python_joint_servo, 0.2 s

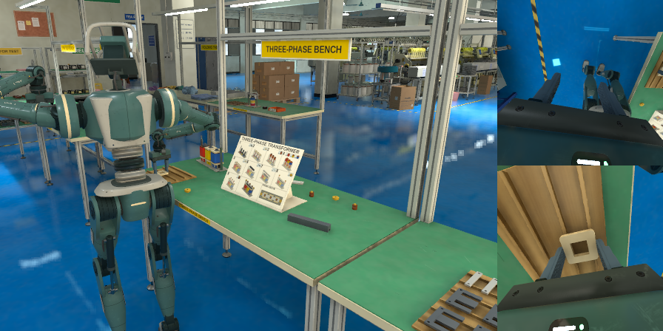R joints 45 62 -78 122 -123 77 51, 320 -247 837, 0 0 -100, -18 98 0, 58. L joints 126 71 -95 125 -64 107 -124, 318 289 1187, 0 0 -100, 0 -100 0, 71. Torso joints 457. Base. Camera -1655 348 1506, 82 -48 -30, -51 -86 0
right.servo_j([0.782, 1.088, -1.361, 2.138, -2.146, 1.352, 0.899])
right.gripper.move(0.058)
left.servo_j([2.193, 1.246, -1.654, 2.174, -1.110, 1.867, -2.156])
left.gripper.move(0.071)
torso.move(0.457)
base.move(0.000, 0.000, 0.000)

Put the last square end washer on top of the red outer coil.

right.servo_j([0.815, 1.154, -1.325, 2.150, -2.071, 1.361, 0.843])
right.gripper.move(0.052)
